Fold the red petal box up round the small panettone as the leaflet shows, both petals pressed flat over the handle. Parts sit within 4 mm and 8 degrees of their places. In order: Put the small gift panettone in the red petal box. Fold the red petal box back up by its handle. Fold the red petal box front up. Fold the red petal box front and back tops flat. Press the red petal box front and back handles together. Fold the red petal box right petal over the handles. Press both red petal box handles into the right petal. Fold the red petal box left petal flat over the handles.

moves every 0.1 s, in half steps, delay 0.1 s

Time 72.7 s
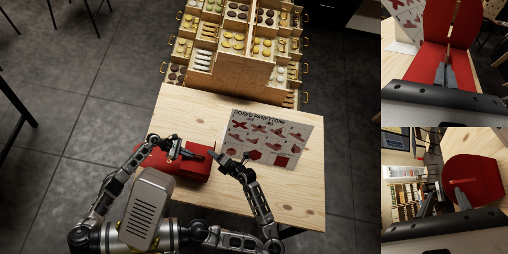C562 R548820383442550564556582487050e607811283 L533852392591537480479500402004e439847348

R439528514
R458524508
R480516504
hold
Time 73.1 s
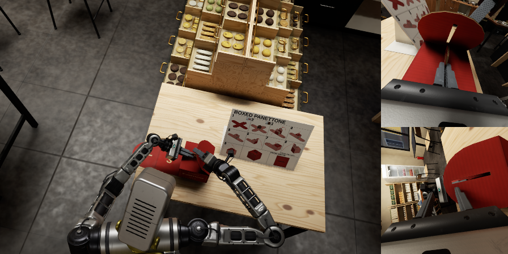C562 R534826386442550564556582487050e607809293 L533852392591537480478500402004e439847348

hold
hold
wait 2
R501502504
hold
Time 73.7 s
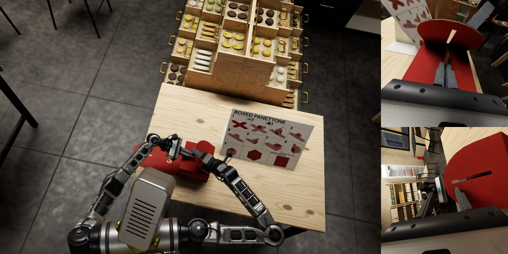C562 R533826386442550564556582487050e607809293 L533852392591537480479500402004e439847348

hold
R500500500
hold
R500502500
R496504501 L499502503
R491510499498498501500 L500502504
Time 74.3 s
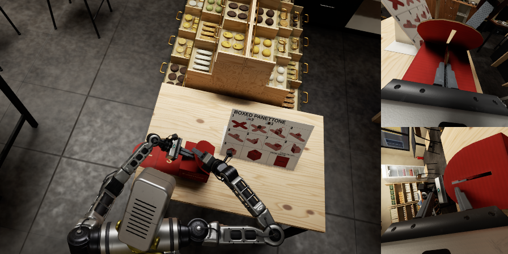C562 R534826387442550564556582487050e607809294 L533852392591537480479500402004e439847348

R483518496496494501500
R477524492494490502500
R477528492492488501500 L500500500
R481530490492488501500
